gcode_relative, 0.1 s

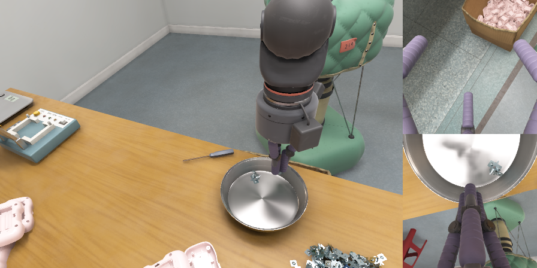R 630 -594 815, 3 -3 -100, -50 -86 1, 4. L 600 49 855, 6 -78 -62, -98 -17 12, 102. Camera 868 -761 1171, -72 12 -68, 29 95 -14

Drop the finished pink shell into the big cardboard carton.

T1 G91 G1 X-0.4 Y-0.3 Z-4.2 A0.0 B0.0 C0.0 S4.4
